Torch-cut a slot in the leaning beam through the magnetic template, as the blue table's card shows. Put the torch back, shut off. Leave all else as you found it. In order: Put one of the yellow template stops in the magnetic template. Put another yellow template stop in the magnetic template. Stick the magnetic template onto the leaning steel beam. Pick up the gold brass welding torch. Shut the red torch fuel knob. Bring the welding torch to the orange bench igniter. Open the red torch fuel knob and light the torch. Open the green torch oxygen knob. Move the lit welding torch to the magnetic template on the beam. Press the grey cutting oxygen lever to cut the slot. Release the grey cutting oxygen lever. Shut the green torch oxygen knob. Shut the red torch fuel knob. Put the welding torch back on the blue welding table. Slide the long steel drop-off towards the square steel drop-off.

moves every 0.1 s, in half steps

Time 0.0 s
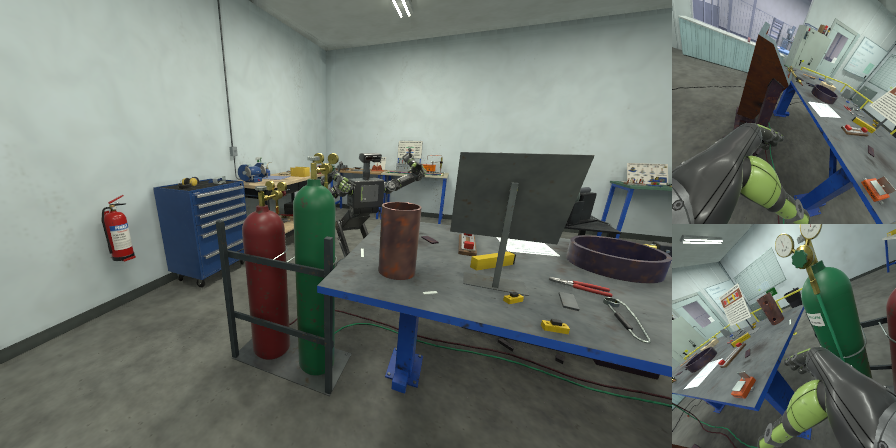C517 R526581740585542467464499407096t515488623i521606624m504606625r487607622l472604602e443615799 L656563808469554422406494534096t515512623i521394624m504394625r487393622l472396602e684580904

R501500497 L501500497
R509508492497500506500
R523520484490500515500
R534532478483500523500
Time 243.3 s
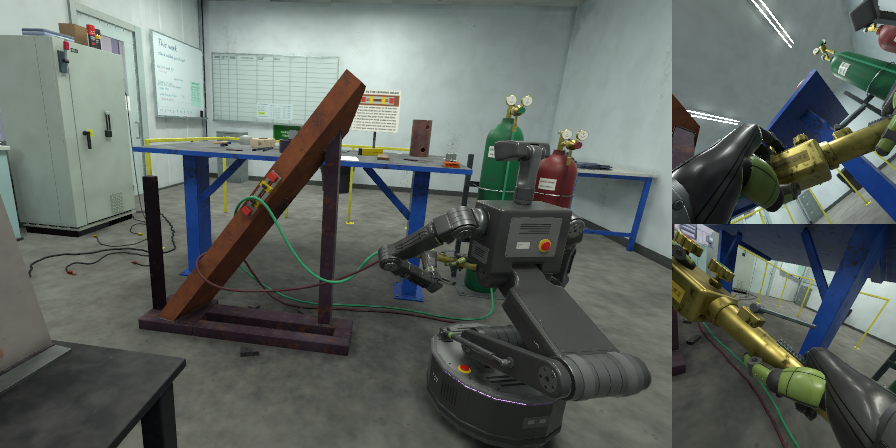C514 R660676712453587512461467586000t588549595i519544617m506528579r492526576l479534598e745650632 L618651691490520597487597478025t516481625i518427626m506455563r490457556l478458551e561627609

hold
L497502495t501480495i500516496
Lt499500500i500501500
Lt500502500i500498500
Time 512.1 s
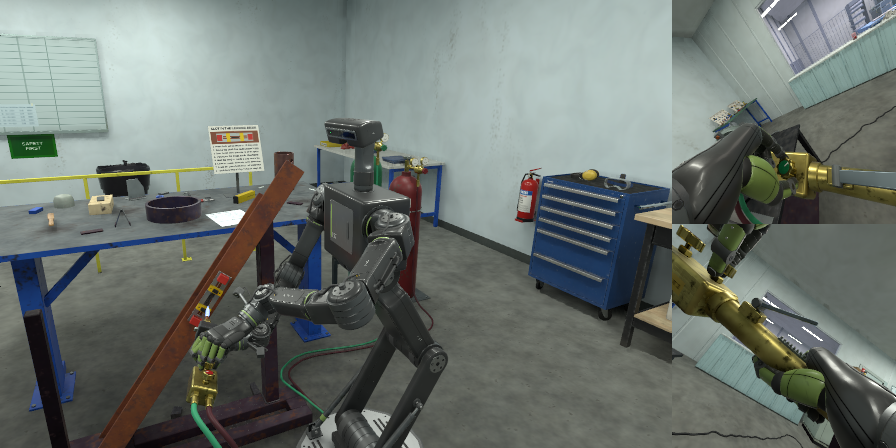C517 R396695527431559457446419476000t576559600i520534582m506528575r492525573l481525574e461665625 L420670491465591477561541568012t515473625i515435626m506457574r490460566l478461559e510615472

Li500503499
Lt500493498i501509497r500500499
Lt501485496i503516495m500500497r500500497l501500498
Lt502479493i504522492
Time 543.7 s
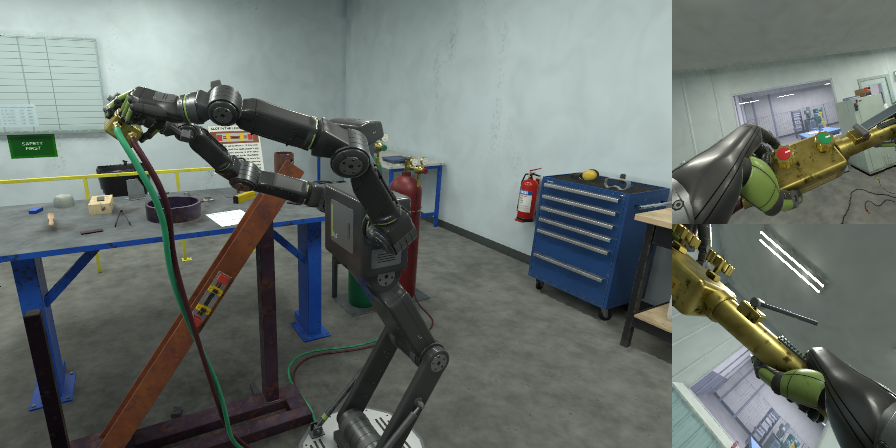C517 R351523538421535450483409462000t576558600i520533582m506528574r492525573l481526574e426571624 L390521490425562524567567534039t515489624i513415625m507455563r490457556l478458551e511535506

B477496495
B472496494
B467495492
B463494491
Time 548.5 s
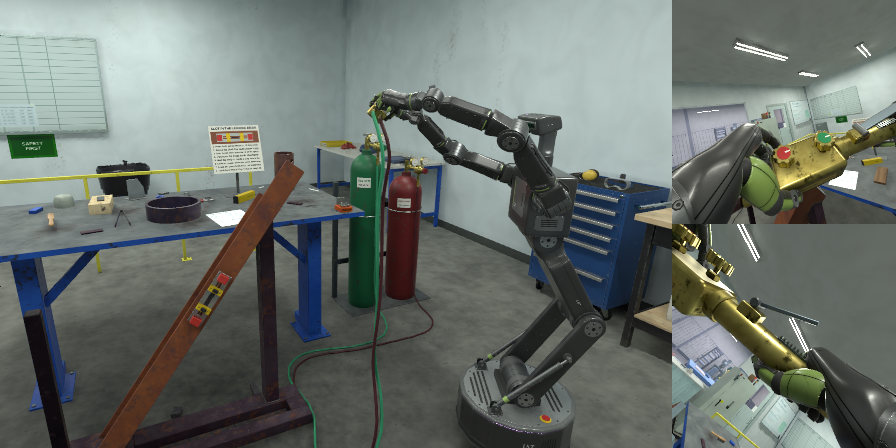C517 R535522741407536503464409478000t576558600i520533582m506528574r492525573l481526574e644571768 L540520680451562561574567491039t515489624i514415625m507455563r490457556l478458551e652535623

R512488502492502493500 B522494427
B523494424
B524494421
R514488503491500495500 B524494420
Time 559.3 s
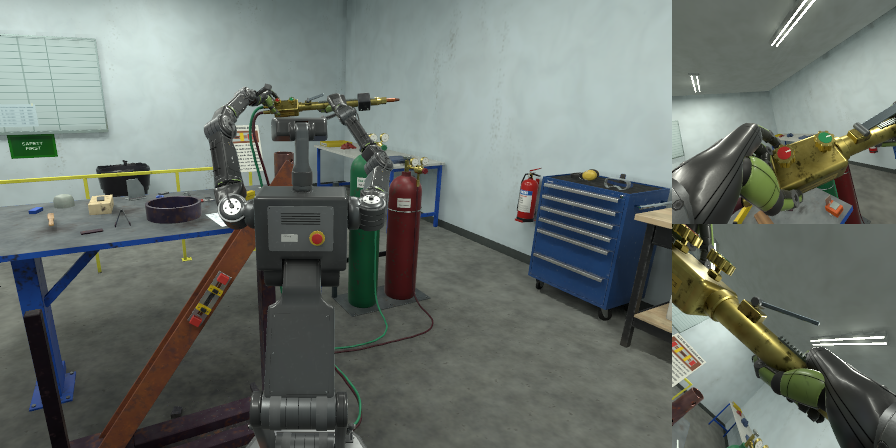C517 R496522770488537592472410533000t576559599i520533582m506528574r492525573l481526574e543570666 L436520755553562558503566425039t515489624i516415625m507455563r490457556l478458551e400535639

hold
hold
hold
R503492492498504506500 L504498501508506503500
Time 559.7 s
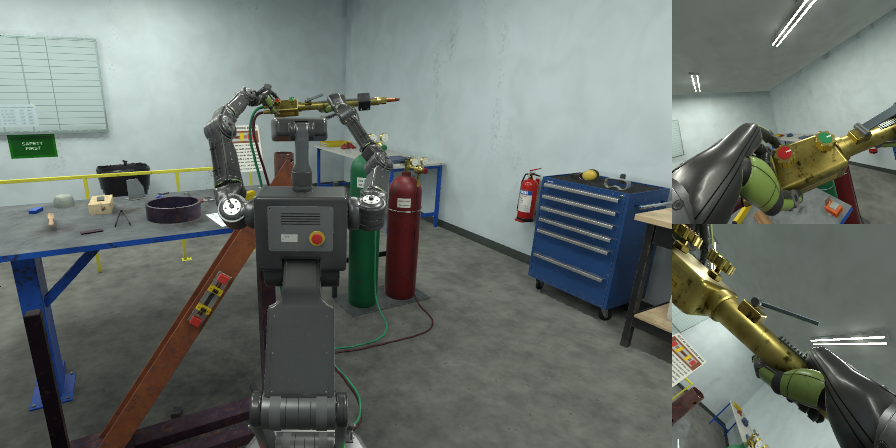C517 R497522770489537592472410533000t576559599i520533582m506528574r492525573l481526574e543570666 L437520755553562558503567425039t515489624i516415625m507455563r490457556l478458551e400535639

R504492495502508505500 L503502510512510502500
R503494497506508506500 L504504514515510501500
R503494497507510505500 L501504515516510501500
R501494496507510505500 L501502515516512501500
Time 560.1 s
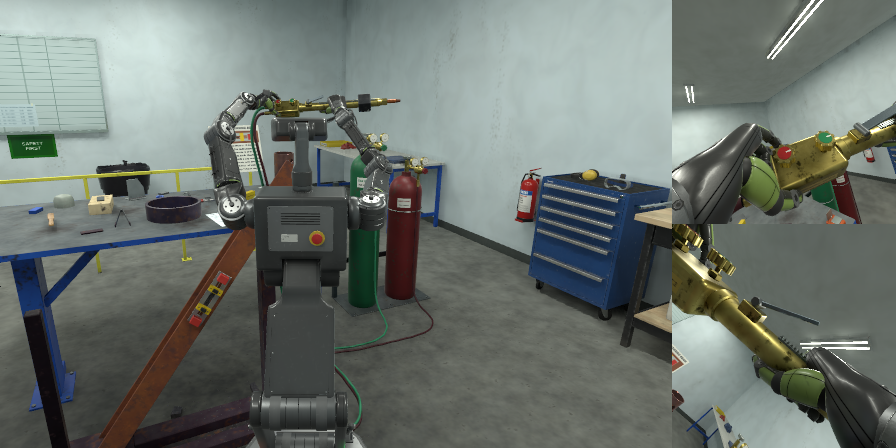C517 R498522771494529596473407526000t577559599i520533582m506528574r492525573l481526574e543574667 L437522760556557560499573431039t515489624i516415625m507455563r490457556l478458551e398541644

R500492494507508505500 L502502513517512500500
R501492492504508506500 L501500509515510501500
R501494492502506505500 L502500505512506502500
L503498497508504501500
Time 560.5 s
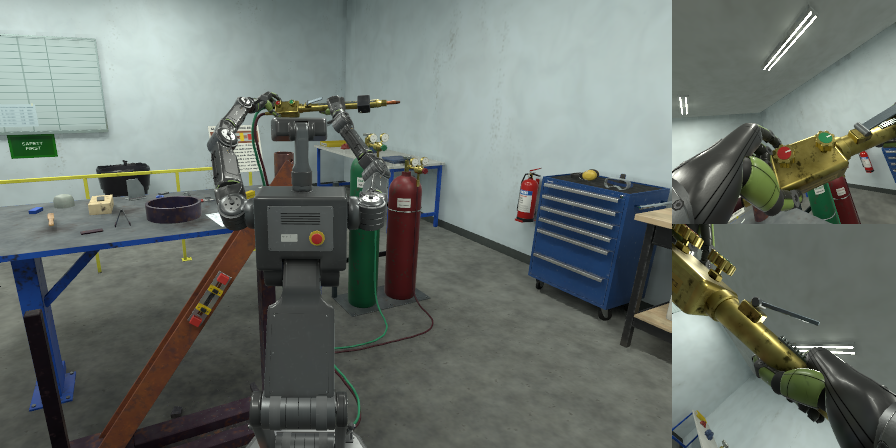C517 R498522772500521598474405520000t577559599i520533582m506528574r492525573l481526574e541578668 L437522764560552561495578438039t515490624i516415625m507455563r490457556l478458551e399547651

R501492490
Lt500463492i503535493
hold
hold
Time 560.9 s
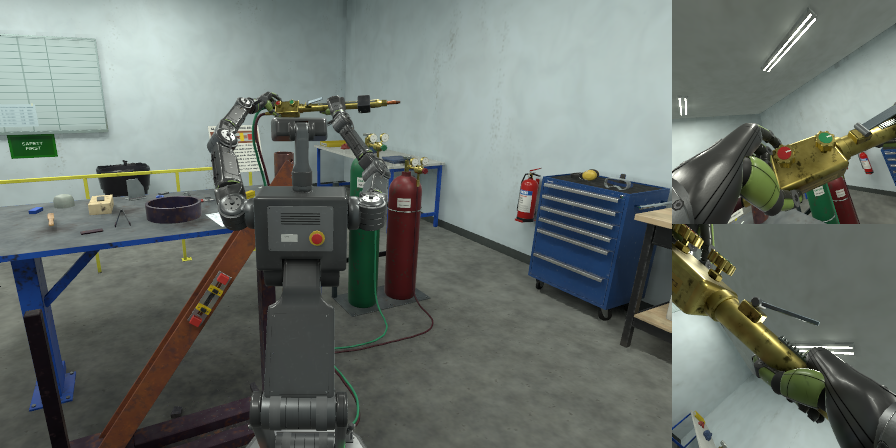C517 R499522772500520598474405519000t576559599i520533582m506528574r492525573l481526574e541579668 L437522764560551561495579439039t516490625i516415625m507455563r490457556l478458551e398548651

B501501505
B505502519
B509504537
B513506552
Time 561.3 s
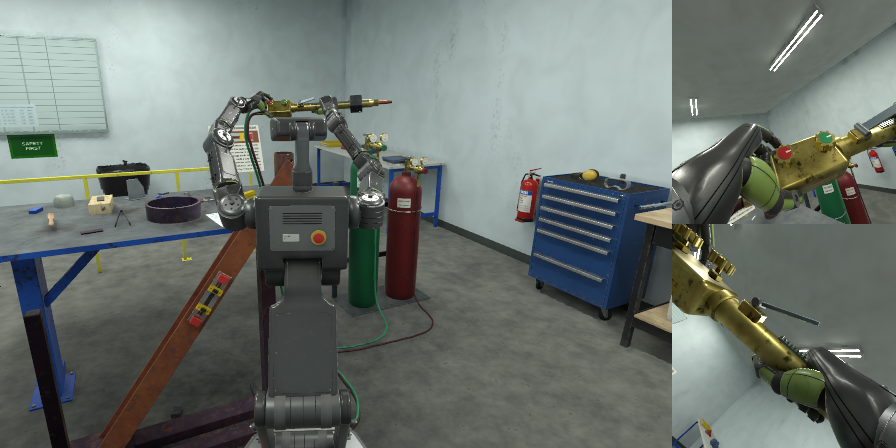C517 R485522775493520598473405517000t576559599i520533582m506528574r492525573l481526574e535579674 L424522763555551566499579439039t516490625i516416626m507455563r490457556l478458551e394548649

R486494497494500506500 B514508558
B514508555
Lt499462491 B511506544
B507503528
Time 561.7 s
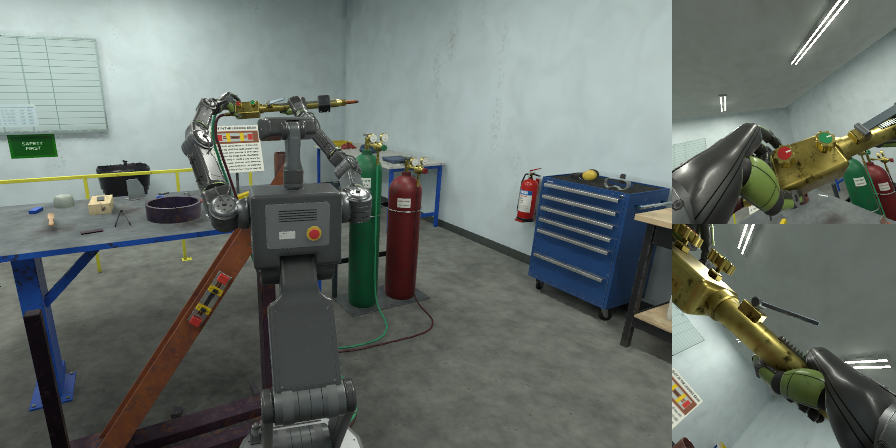C517 R448523781479520596470406513000t576559599i520533582m506528574r492525573l481526574e516579688 L390523760545551573509579439039t516490625i516416625m507455563r490457556l478458551e381548641

hold
R524488487493498508500
hold
hold
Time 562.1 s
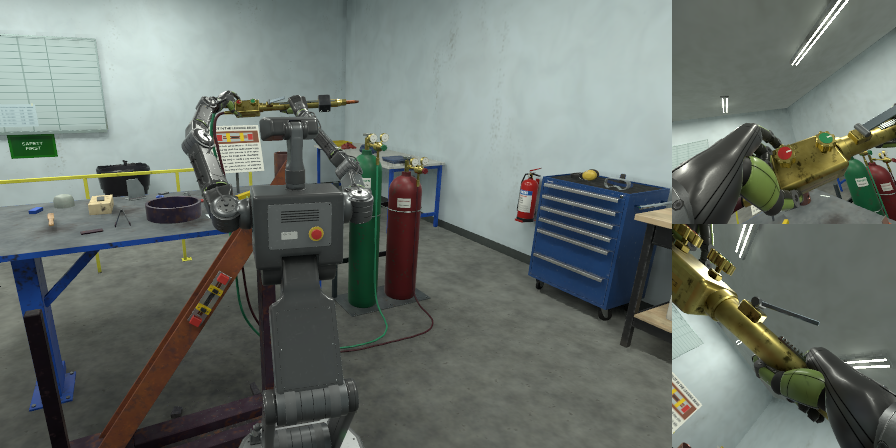C517 R451522780478519596472405512000t576559599i520533582m506528574r492525573l481526574e515579689 L393522758544551574509579440039t516490625i516416626m507455563r490457556l478458551e380548639

hold
hold
hold
hold
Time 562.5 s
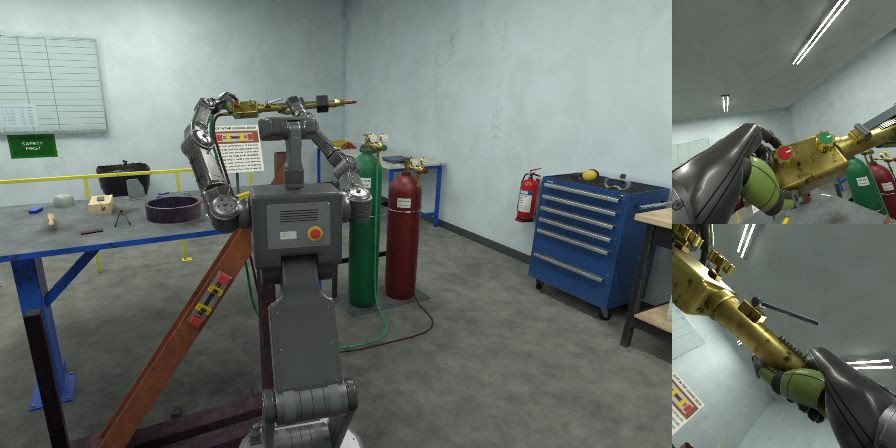C517 R448523781478520595471405513000t576559599i520533582m506528574r492525573l481526574e514579689 L390523759544551574510579439039t516490625i516416625m507455563r490457556l478458551e380548640

hold
hold
R506492494490500505500 L505498491
hold
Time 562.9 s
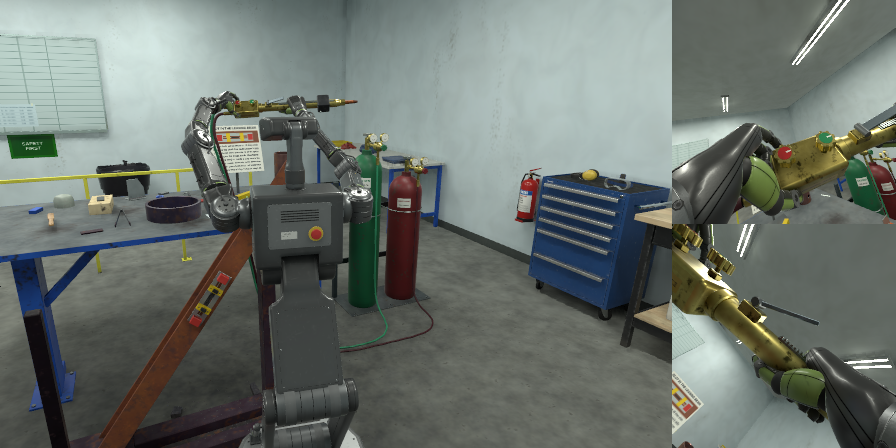C517 R450522780478520595471405513000t577559599i520533582m506528574r492525573l481526574e514579689 L391523759544551574509579439039t516490625i516416625m507455563r490457556l478458551e380548639

hold
hold
hold
hold
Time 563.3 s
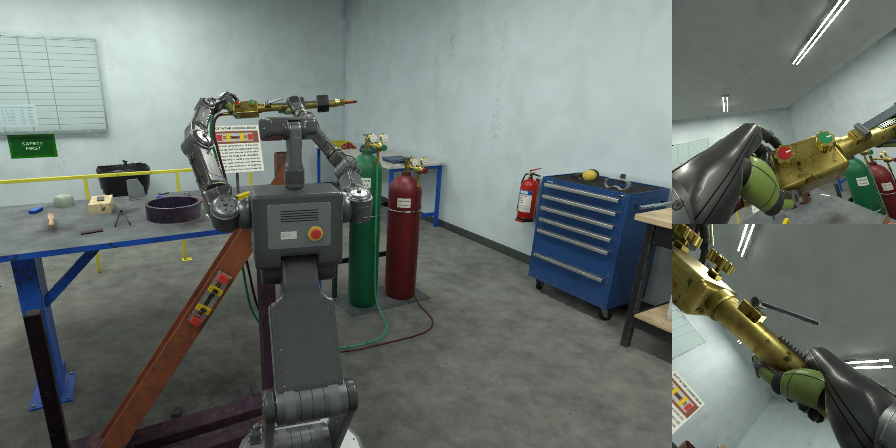C517 R449522780478520595471405513000t577559599i520533582m506528574r492525573l481526574e514579689 L391523759544551573509579439039t516490625i516416626m507455563r490457556l478458551e380548640

R503490491494498506500
Lt501462491
hold
hold
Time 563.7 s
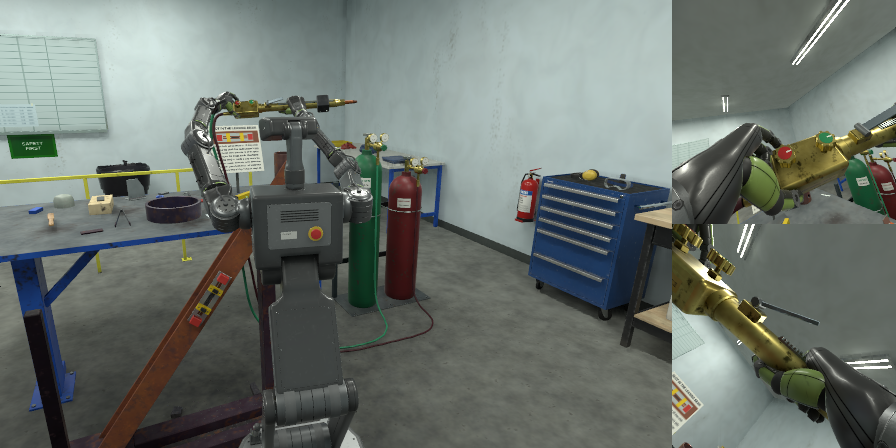C517 R449522780478519595471405513000t577559599i520533582m506528574r492525573l481526574e514579689 L391523759544551574509579439039t516490625i516416626m507455563r490457556l478458551e379548640

hold
hold
hold
hold
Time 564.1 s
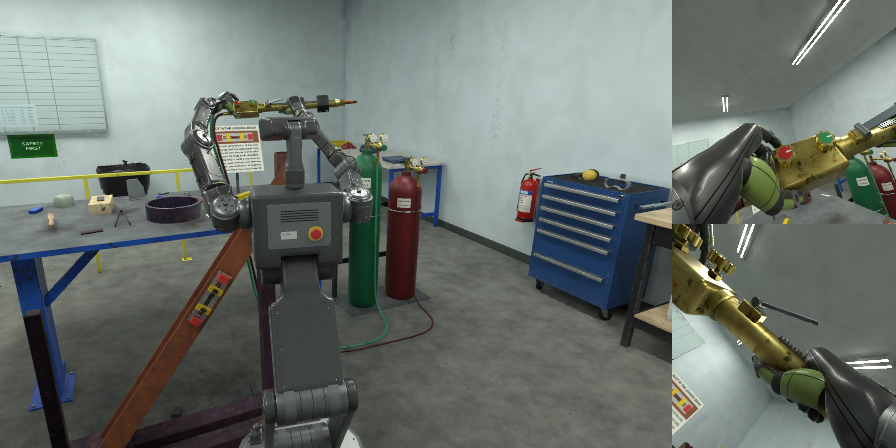C517 R449522780478520595471405513000t577559599i520533582m506528574r492525573l481526574e514579689 L391523759544551574509579439039t516490625i516416626m507455563r490457556l478458551e379548639

hold
hold
hold
hold
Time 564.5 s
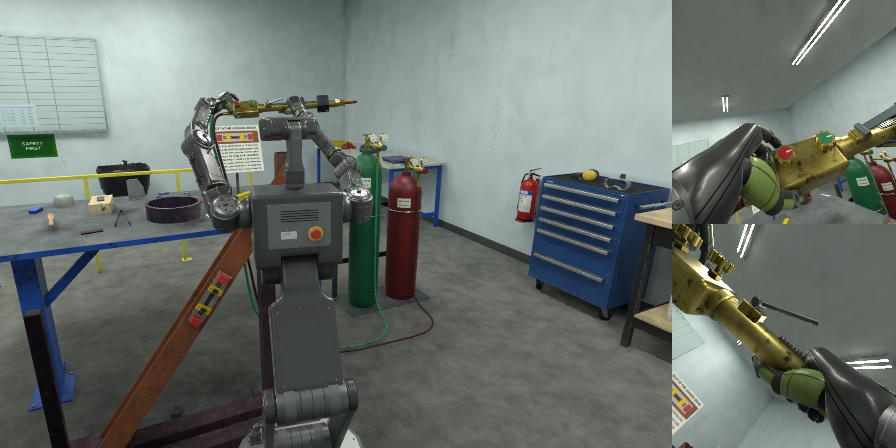C517 R449522780478520595471405513000t577559599i520533582m506528574r492525573l481526574e514579689 L391523759544551574509579439039t516490625i516416626m507455563r490457556l478458551e379548640

hold
hold
hold
hold
